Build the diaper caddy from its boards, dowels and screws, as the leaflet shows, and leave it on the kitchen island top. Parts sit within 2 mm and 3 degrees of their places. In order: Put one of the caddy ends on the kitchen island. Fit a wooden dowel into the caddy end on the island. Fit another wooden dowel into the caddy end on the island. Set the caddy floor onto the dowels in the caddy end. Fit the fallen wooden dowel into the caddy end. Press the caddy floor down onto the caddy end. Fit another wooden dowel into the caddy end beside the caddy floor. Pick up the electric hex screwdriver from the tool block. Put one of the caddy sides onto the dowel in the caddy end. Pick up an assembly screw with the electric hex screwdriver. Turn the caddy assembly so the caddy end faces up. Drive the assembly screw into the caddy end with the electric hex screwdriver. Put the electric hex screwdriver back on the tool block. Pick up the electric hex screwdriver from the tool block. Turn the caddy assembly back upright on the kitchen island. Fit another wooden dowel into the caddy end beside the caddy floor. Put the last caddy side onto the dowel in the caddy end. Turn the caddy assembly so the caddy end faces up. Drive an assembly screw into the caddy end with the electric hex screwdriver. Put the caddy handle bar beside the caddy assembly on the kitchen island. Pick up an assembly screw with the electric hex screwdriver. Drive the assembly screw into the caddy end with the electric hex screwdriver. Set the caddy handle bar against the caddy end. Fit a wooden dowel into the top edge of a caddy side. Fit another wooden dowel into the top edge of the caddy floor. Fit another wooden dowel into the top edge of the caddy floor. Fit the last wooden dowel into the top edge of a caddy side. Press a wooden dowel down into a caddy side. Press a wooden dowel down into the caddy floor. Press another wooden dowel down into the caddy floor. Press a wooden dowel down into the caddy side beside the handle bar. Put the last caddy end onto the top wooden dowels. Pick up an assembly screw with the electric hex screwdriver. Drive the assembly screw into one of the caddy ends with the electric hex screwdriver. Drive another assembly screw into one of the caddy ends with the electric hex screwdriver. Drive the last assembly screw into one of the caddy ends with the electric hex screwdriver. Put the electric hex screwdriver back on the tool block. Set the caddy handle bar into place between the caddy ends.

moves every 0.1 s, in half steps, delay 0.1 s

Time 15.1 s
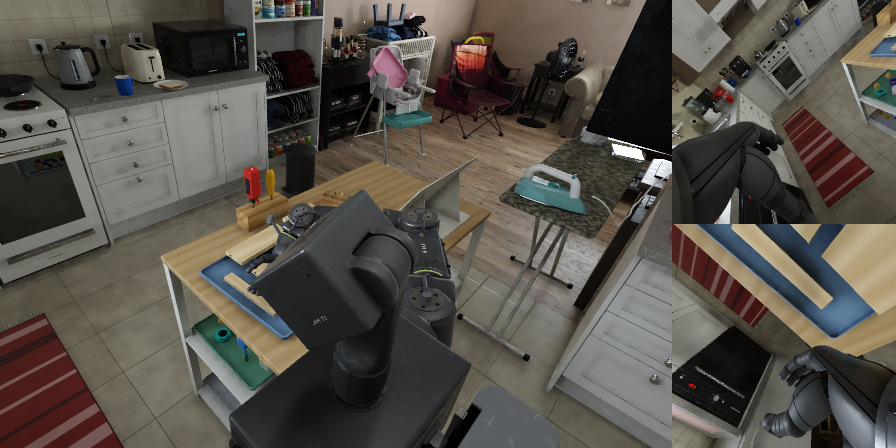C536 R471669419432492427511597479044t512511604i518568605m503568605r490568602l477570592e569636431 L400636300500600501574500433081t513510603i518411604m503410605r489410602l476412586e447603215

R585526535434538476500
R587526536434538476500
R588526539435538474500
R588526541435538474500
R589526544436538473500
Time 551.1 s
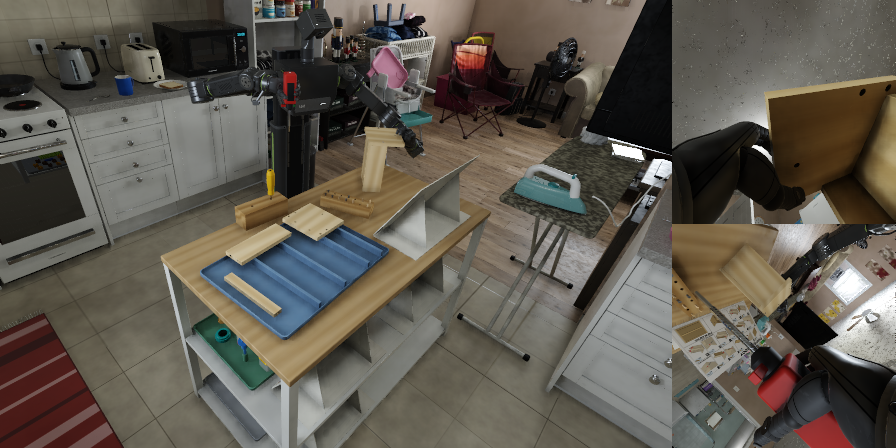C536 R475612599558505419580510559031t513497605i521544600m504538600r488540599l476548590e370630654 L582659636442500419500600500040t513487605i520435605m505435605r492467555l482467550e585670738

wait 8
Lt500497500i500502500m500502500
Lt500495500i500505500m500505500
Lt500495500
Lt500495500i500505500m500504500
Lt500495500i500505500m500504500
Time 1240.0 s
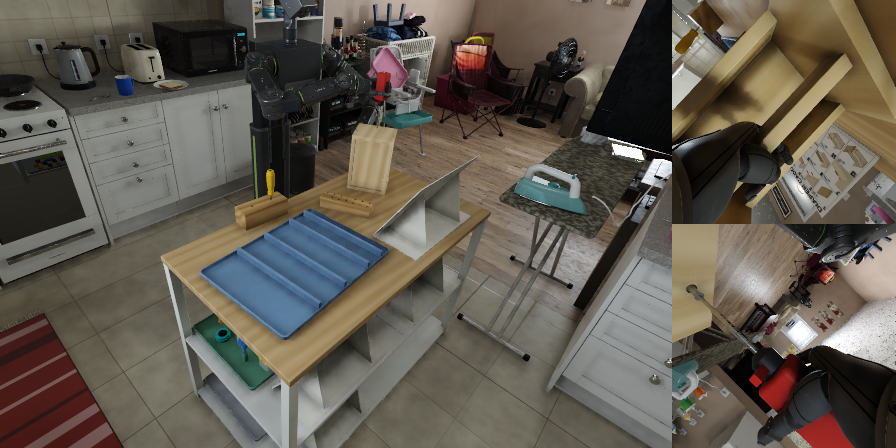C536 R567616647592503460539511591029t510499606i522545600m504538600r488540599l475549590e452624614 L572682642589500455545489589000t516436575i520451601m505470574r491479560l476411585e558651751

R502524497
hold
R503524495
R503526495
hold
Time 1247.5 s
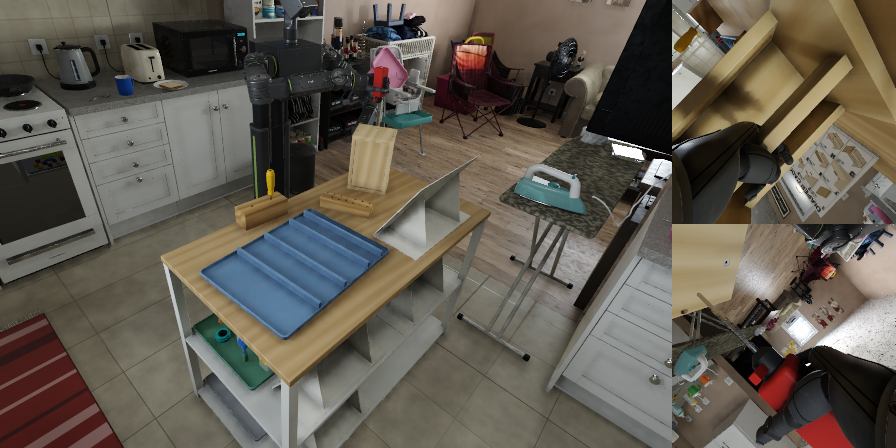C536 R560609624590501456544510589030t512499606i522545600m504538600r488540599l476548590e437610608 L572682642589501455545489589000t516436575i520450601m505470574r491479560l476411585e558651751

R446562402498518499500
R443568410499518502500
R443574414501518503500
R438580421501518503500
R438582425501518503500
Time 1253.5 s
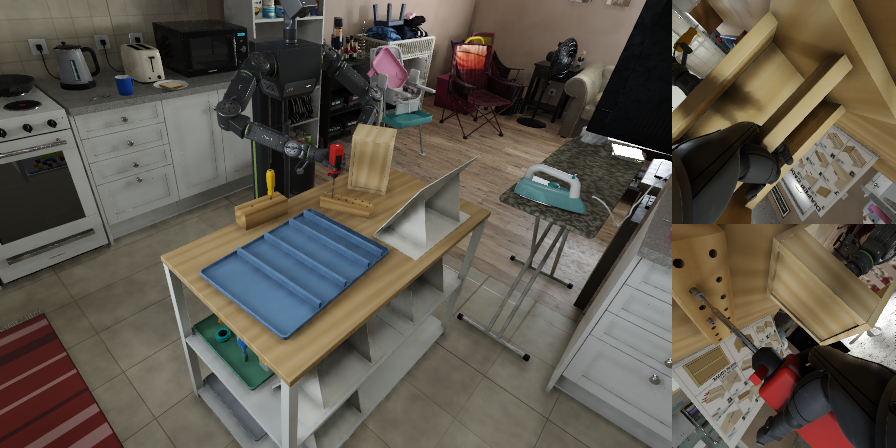C536 R522668575568506427572511568030t511499606i522545600m504538600r488540599l475548590e409639615 L572682642590501456544489589000t516436575i520450601m505470574r491479560l476411585e558651750

hold
hold
hold
hold
hold
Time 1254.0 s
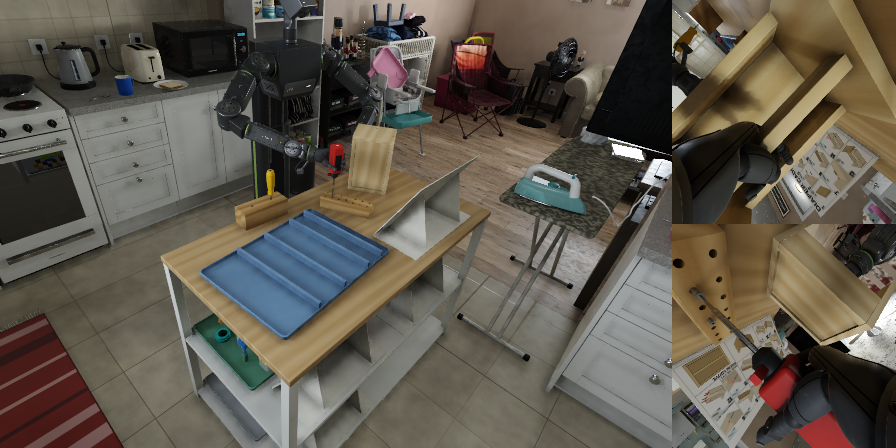C536 R522668575568506427572511568030t511499606i522545600m504538600r488540599l475549590e409639615 L572682642590501456544489589000t516436575i520450601m505470574r491479560l476411585e558651750

hold
hold
hold
hold
hold
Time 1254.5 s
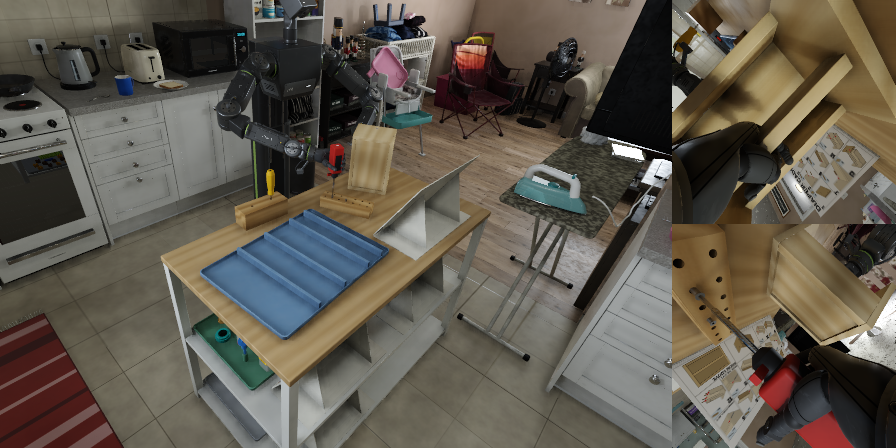C536 R522668575568506427572511568030t511499606i522545600m504538600r488540599l475549590e409639615 L572682642590501456544489589000t516436575i520450601m505470574r491479560l476411585e558651750

hold
R501500503
R501492503
R499476502
R499458502
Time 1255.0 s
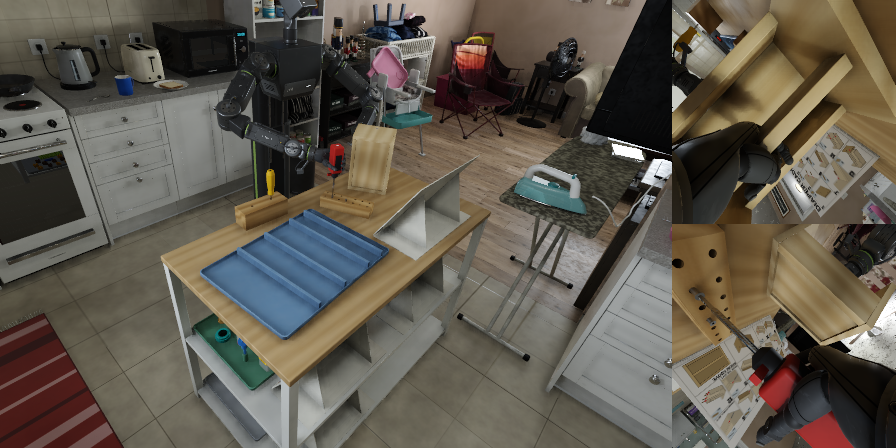C536 R522667575568507427572512568030t512499606i522545600m504538600r488539599l476548590e408639614 L572682642590501456544489589000t516436575i520450601m505470574r491479560l476411585e558651751

R499440504
R499432504
R499434504
R501440503
R499454504
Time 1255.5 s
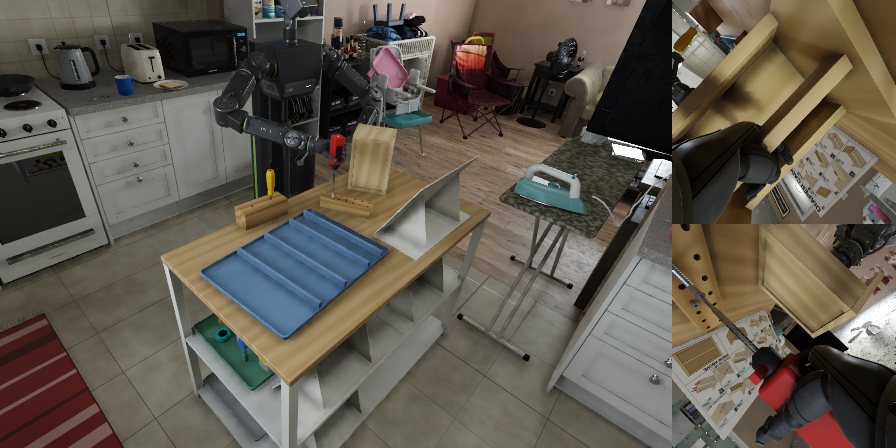C536 R522656575568506427572511568030t512499606i522545600m504538600r488539599l476548590e406633613 L572682642590501456544489589000t516436575i520450601m505470574r491479560l476411585e558651751

R499468504
R499482504
hold
hold
hold
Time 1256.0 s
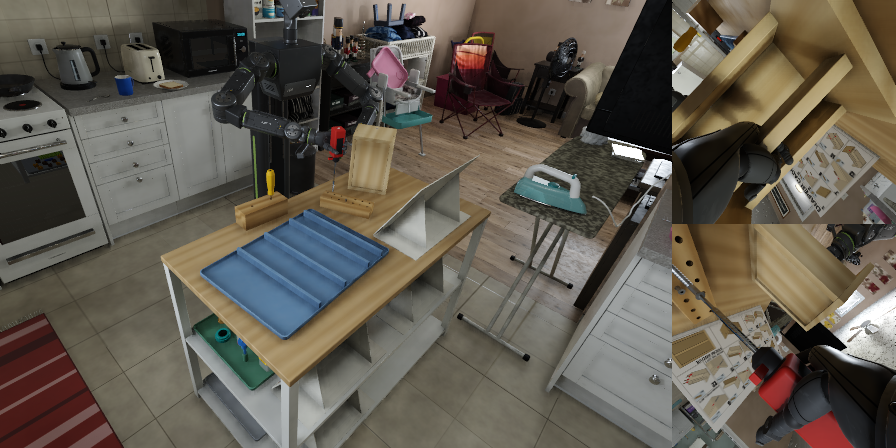C536 R522651575568506427572511568030t512499606i522545600m504538600r488539599l476548590e406630612 L572682642590501455544489589000t516436575i520450601m505470574r491479560l476411585e558651751

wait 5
R515486517
R533472533503498499500
R552452555503494499500
R558436574503492499500e541514497
R555424586502490501500
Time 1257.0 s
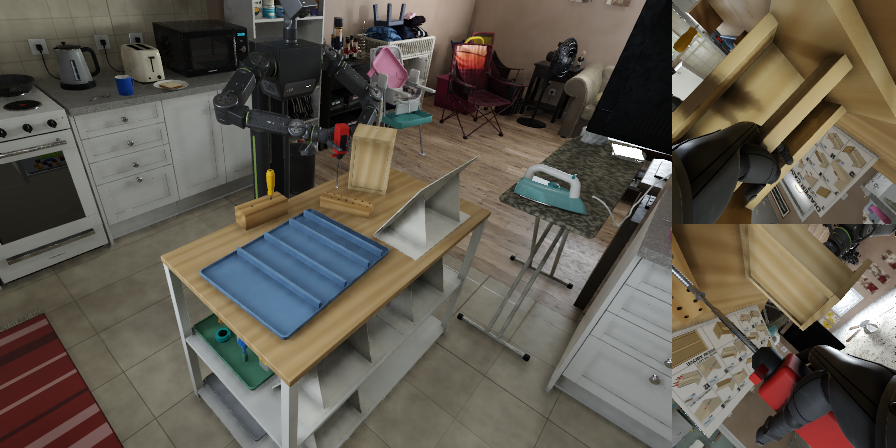C536 R528646580569506428571510569030t512499606i522545600m504538600r488539599l476548590e410632612 L572682642590501455544489589000t516436575i520450601m505470574r491479560l476411585e558651751

R546416592501486503500
R532408590497484505500
R523402586494484505500
R515398583491484506500
R512394581489484505500
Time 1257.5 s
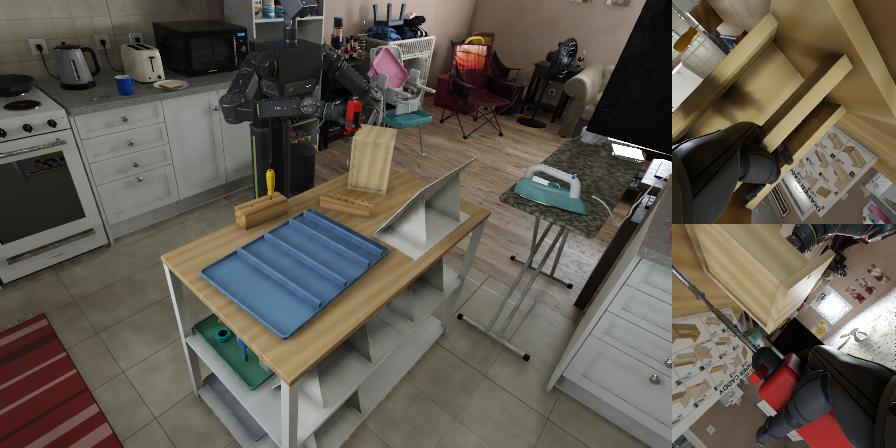C536 R537627599576507435564513576030t512499606i522545600m504538600r488539599l476548590e416627609 L572682642590501456544489589000t516436575i520450601m505470574r491479560l476411585e558651751

R510394580489482505500
R510394580491480503500
R514398582494476501500
R517404587499474497500
R525420598508468496500
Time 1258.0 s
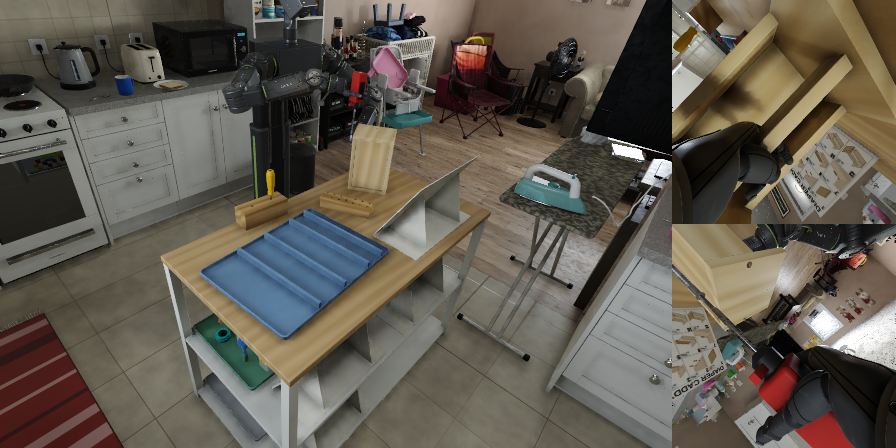C536 R540606616584505446552520583030t512499606i522545600m504538600r488539599l476548590e423615607 L572682642590501456544489589000t516436575i520450601m505470574r491479560l476411585e558651751

R528440600513466495500
R525480583513470495500
R518516559512478496500
R509538533
R503538514
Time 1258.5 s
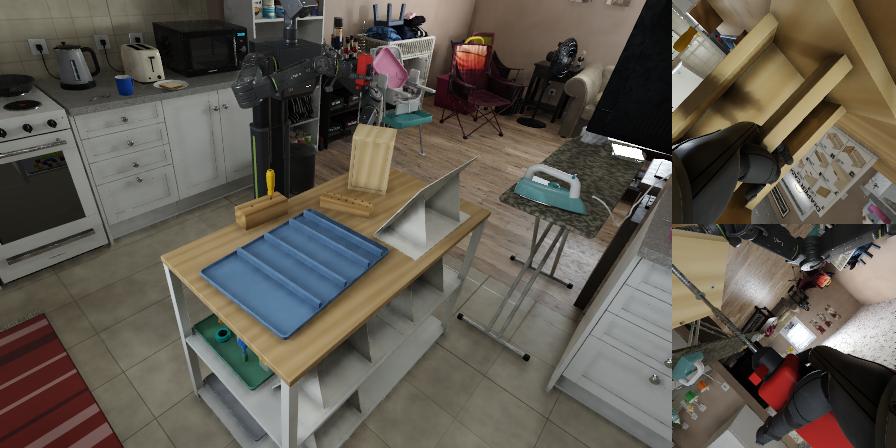C536 R545599633593505464535511593030t512499606i522545600m504538600r488539599l476548590e429615607 L572682642590501456544489589000t516436575i520450601m505470574r491479560l476411585e558651751

R500524507
hold
hold
hold
hold
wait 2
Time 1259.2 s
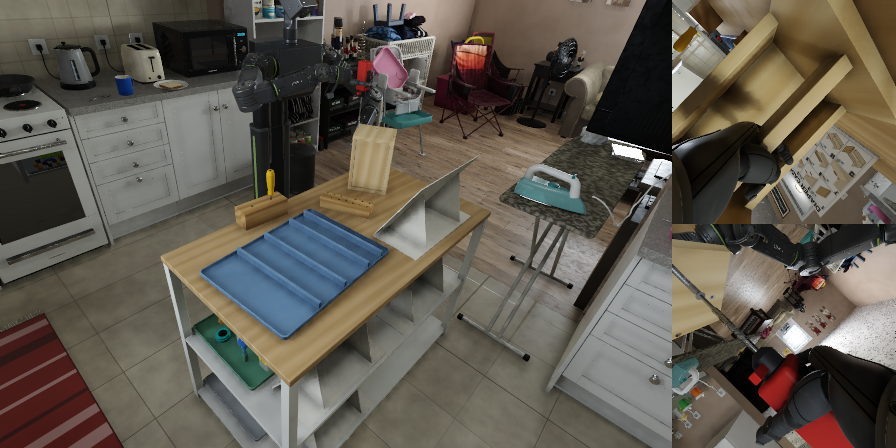C536 R546603634594505465534510593030t512499606i522545600m504538600r488539599l476548590e429617607 L572682642590501456544489589000t516436575i520450601m505470574r491479560l476411585e558651751

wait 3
R498502503499500502500
R499506504
R499508504
R499508504499500502500
R499508504
R498508503
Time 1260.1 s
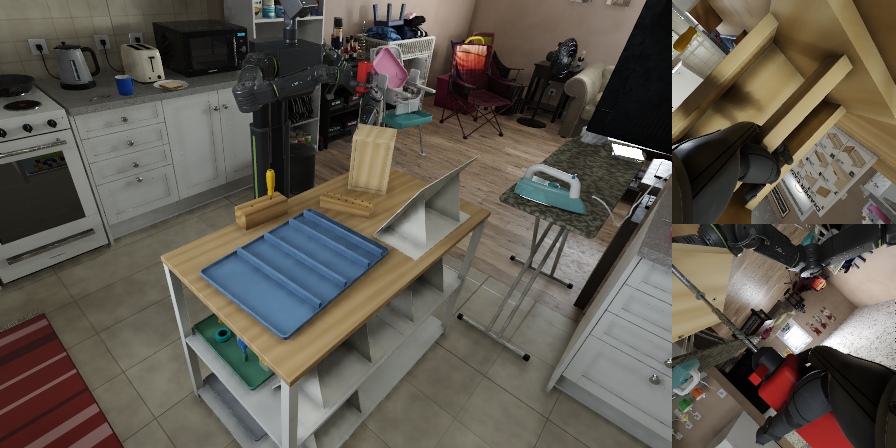C536 R546605634594506465534511593030t512499606i522545600m504538600r488539599l476548590e429617607 L572682642590501456544489589000t516436575i520450601m505470574r491479560l476411585e558651751

R499508504
R499508504
R499508504
R498506503
R498504503
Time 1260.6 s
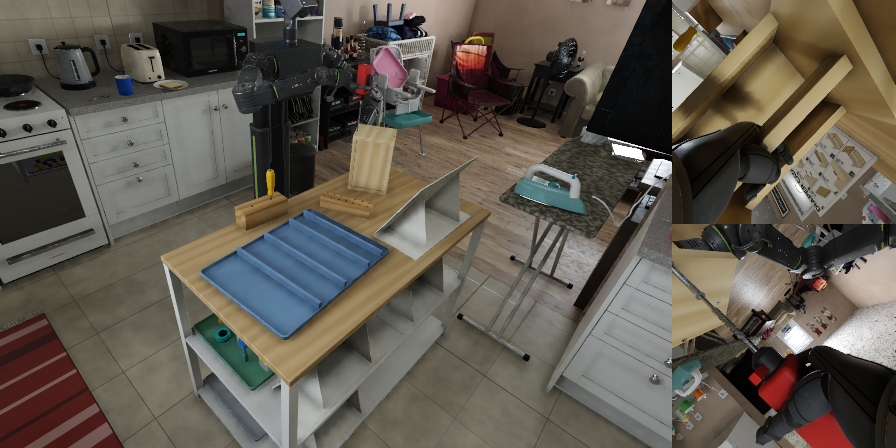C536 R546607634594506465534511593030t512499606i522545600m504538600r488539599l476548590e429618607 L572682642590501456544489589000t517436575i520450601m505470574r491479560l476411585e558651751

hold
hold
hold
R499502504
R499508504
R499512504
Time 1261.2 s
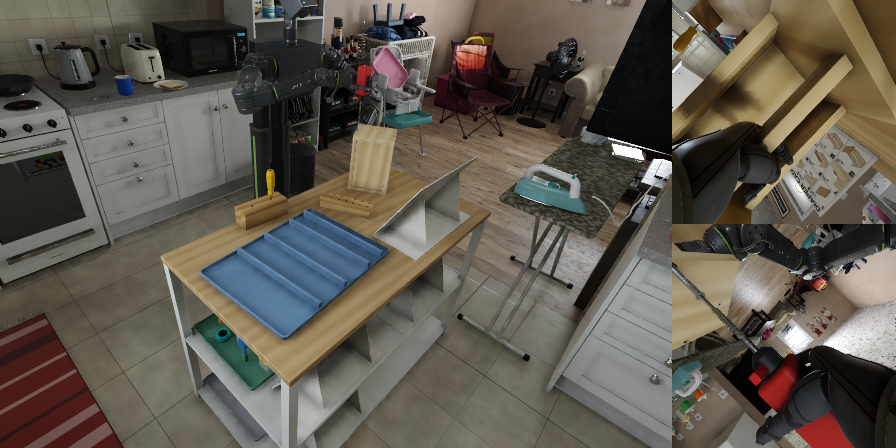C536 R546608634594506465534511593030t512499606i522545600m504538600r488539599l476548590e428619607 L572682642590501456544489589000t517436575i520450601m505470574r491479560l476411585e558651751

R499510504
R498508503
R498504503
R498502503
R499500504
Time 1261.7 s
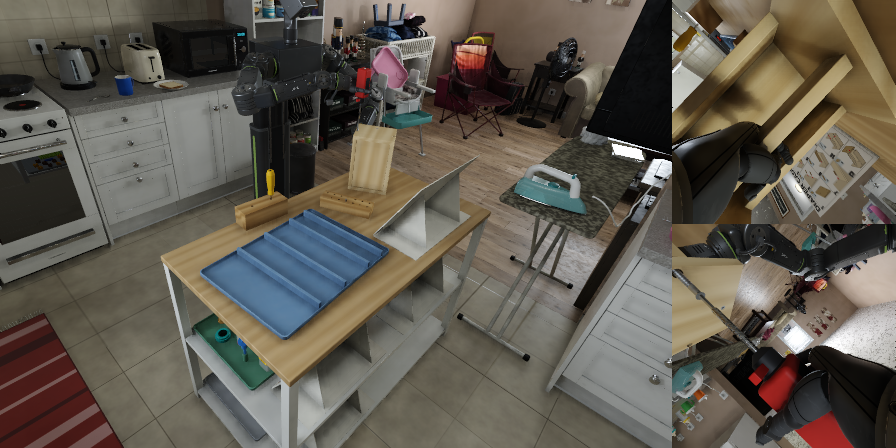C536 R546610634594506465534511593030t512499606i522545600m504538600r488539599l476548590e428620608 L572682642590501456544489589000t517436575i520450601m505470574r491479560l476411585e558651751

hold
hold
hold
hold
hold
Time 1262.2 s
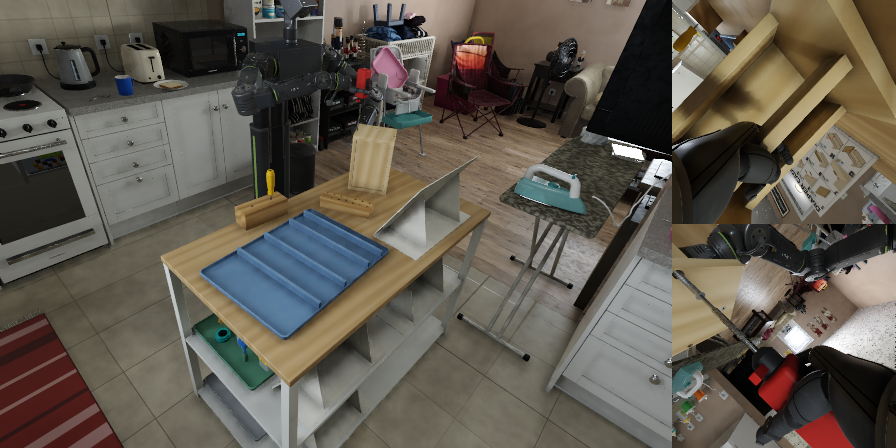C536 R546611634594506465534511593030t512499606i522545600m504538600r488539599l476548590e428620608 L572682642590501456544489589000t517436575i520450601m505470574r491479560l476411585e558651751

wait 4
R498502503
R498506503498500499500
R499510504
R501514503
R501516503501500498500 L498498503494498501500
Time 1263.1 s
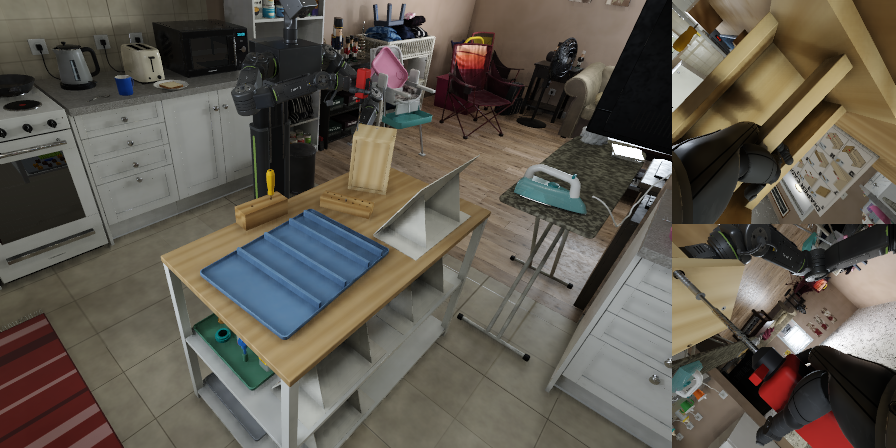C536 R545611634594505465534512593030t511499606i522545600m504538600r488539599l475548590e428620608 L572682642590501456544489589000t517436575i520450601m505470574r491479560l476411585e558651750

R502518501
R500520500
hold
R503520499 L499498502
R503520499 L499498502494500501500
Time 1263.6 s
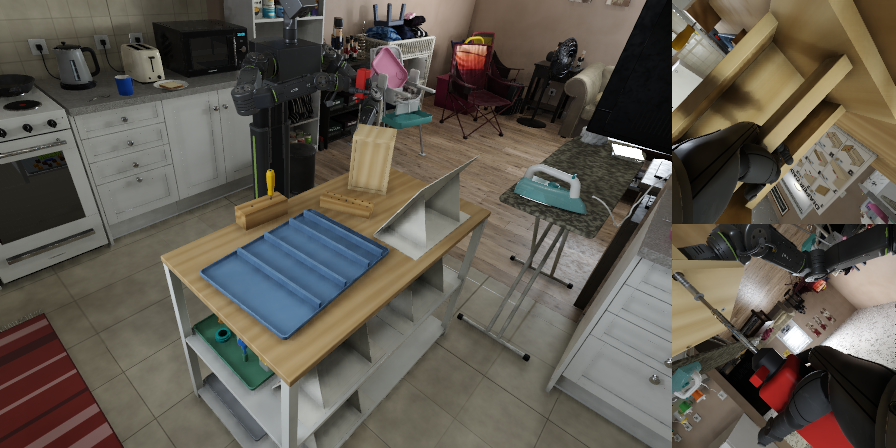C536 R545611635594505466533511594029t510499606i522545600m504538600r488540599l475549590e428620608 L572682642590501457543489590000t517436575i520450601m505470574r491479560l476411585e558651750

R503520499499502497500
R501520498
R502522497
L498498503494498501500
R502522497
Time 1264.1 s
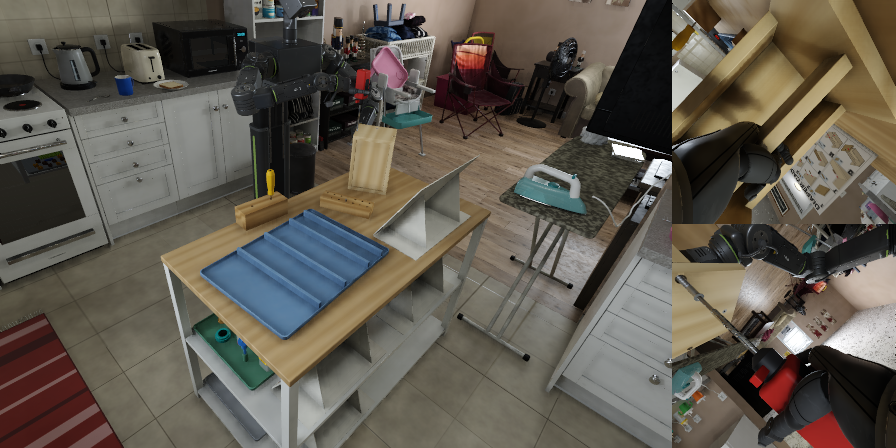C536 R545612635594505466533512594029t509499606i522545600m504538600r488540599l475549590e428620608 L572682642590501457543489590000t517436575i520450601m505470574r491479560l476411585e558651750

hold
R501522498
hold
R502522497
L499498502494498501500
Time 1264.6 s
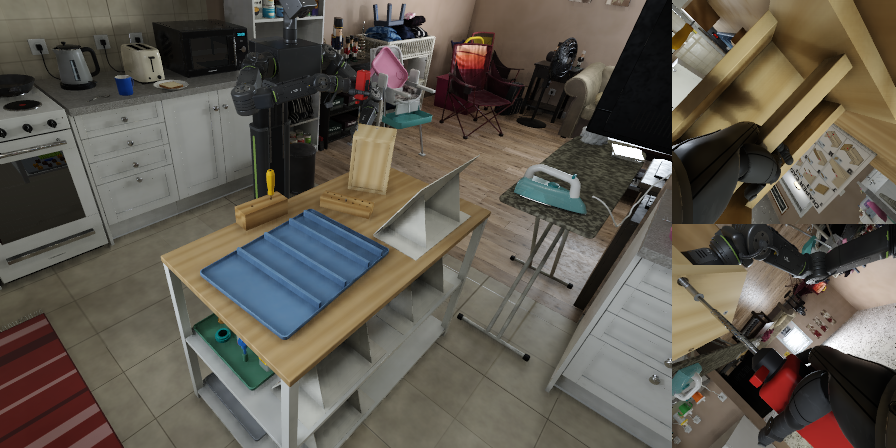C536 R545613635594505467533512594029t509499606i522545600m504538600r488540599l475549590e428621608 L572682642591500458542489590000t517436575i520450601m505470574r491479560l476411585e558652750

R502520497
hold
L499498502
hold
R502516497501504498500
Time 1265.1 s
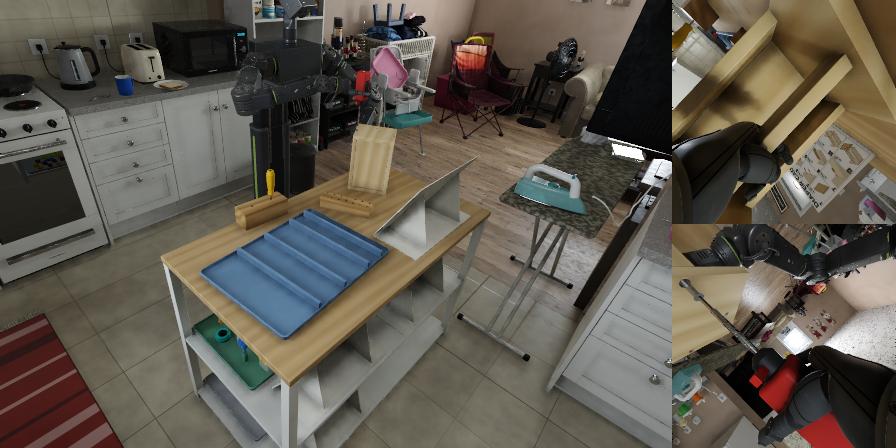C536 R545614635594505467532512594029t509499606i522545600m504538600r488540599l475549590e427621608 L572682642591500458542489590000t517436575i520451601m505470574r491479560l476411585e558652750

R502514497 L498498503494498501500
hold
R502512497501504498500
hold
hold
